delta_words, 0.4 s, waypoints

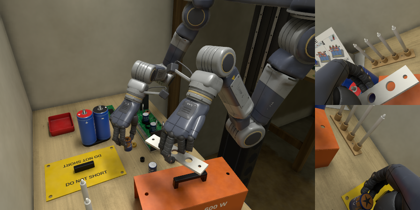R -90 482 570, 0 100 1, -57 0 -82, 23, tips 15 28 124, 23 66 125, 6 65 125, -10 42 56, -22 42 51. L 54 368 398, 0 100 0, 65 0 76, 30, tips 15 -23 124, 24 -68 126, 7 -68 125, -10 -43 56, -22 -42 51. Base. Camera 611, 1 51 86, 100 -3 0

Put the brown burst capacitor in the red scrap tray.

R left 13 up 94 away 8 cw 1 close 15t500514496i499494498m500493497r500500500l501500500 L left 1 tipaway 0 close 14t503474492i497514496m499512496r500500500l501500500 B500500500
